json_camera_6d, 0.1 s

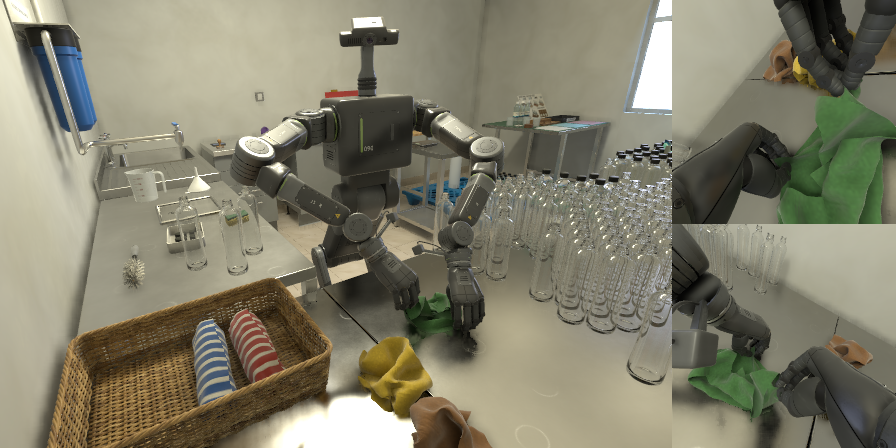R 178 187 891, 26 81 52, 63 27 -73, 0, tips 14 46 122, 20 56 125, 4 54 125, -12 50 122, -27 52 110. L 307 252 914, 4 94 35, 1 -35 94, 0, tips 16 -46 119, 20 -60 123, 4 -63 123, -13 -63 122, -28 -65 109. Base. Camera 604, -4 -92 -38
{"right": {"position": [0.178, 0.187, 0.891], "rotation": [0.728, -0.519, 0.447, 0.635, 0.265, -0.726], "gripper": 0.000, "thumb": [0.014, 0.046, 0.122], "index": [0.020, 0.056, 0.125], "middle": [0.004, 0.054, 0.125], "ring": [-0.012, 0.050, 0.122], "little": [-0.027, 0.052, 0.110]}, "left": {"position": [0.307, 0.252, 0.914], "rotation": [-0.999, 0.035, 0.025, 0.011, -0.348, 0.938], "gripper": 0.000, "thumb": [0.016, -0.046, 0.119], "index": [0.020, -0.060, 0.123], "middle": [0.004, -0.063, 0.123], "ring": [-0.013, -0.063, 0.122], "little": [-0.028, -0.065, 0.109]}, "base": [0.000, 0.000, 0.000]}

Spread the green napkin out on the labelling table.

{"right": {"position": [0.178, 0.186, 0.892], "rotation": [0.728, -0.519, 0.448, 0.635, 0.265, -0.726], "gripper": 0.000, "thumb": [0.018, 0.068, 0.110], "index": [0.020, 0.040, 0.118], "middle": [0.004, 0.047, 0.121], "ring": [-0.012, 0.051, 0.122], "little": [-0.027, 0.052, 0.110]}, "left": {"position": [0.308, 0.253, 0.914], "rotation": [-0.999, 0.035, 0.024, 0.011, -0.344, 0.939], "gripper": 0.000, "thumb": [0.018, -0.059, 0.113], "index": [0.020, -0.050, 0.120], "middle": [0.004, -0.059, 0.123], "ring": [-0.013, -0.062, 0.122], "little": [-0.028, -0.063, 0.109]}, "base": [0.000, 0.000, -0.001]}
